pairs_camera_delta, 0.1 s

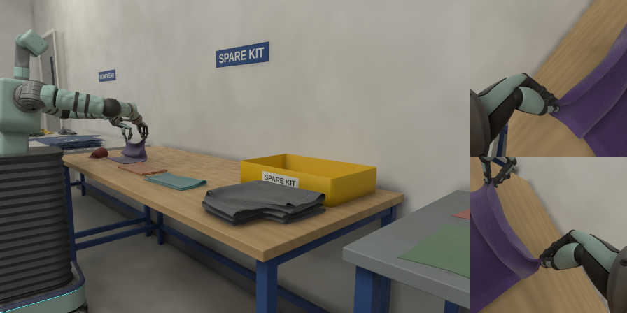R -531 -107 1987, 5 97 25, 44 -24 87, 0, tips 11 36 105, 19 43 106, 4 36 104. L -678 -110 2165, 8 98 21, -82 18 -54, 0, tips 13 -30 106, 19 -42 106, 4 -43 106. Base. Camera 349, 0 -99 -16

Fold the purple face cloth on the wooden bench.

R: position x=+10 y=+4 z=+9 rotation rx=-1.6 ry=-0.1 rz=+0.5 thumb thumb_x=+5 thumb_y=+26 thumb_z=-13 index index_x=-2 index_y=-19 index_z=-9 middle middle_x=+1 middle_y=-5 middle_z=-3 | L: position x=+9 y=+4 z=+9 rotation rx=-0.6 ry=-0.2 rz=+1.0 thumb thumb_x=+2 thumb_y=-26 thumb_z=-11 index index_x=-3 index_y=+15 index_z=-7 middle middle_x=+0 middle_y=+8 middle_z=-5 | base forward=+0 left=+0 turn_left=+0.0
